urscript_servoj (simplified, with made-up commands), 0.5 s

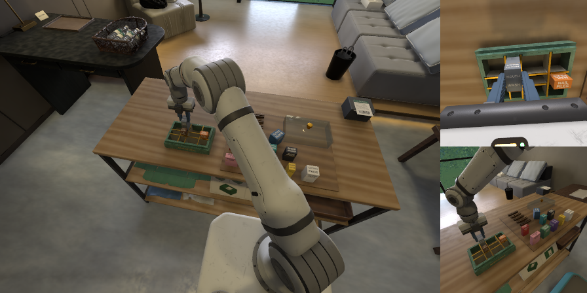R joints -41 56 68 0 56 42, 573 445 113, 0 0 -100, -1 -100 0, 27. Torso joints 549. Base. Camera -5 164 770, 56 11 -82, 19 -98 0
servoj([-0.7151, 0.9740, 1.1919, -0.0019, 0.9764, 0.7299])
rq_move(193)
set_torso([0.549])
set_base([0.000, 0.000, 0.0000])

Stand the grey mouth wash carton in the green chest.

servoj([-0.7158, 1.0271, 1.1948, -0.0020, 0.9190, 0.7306])
rq_move(200)
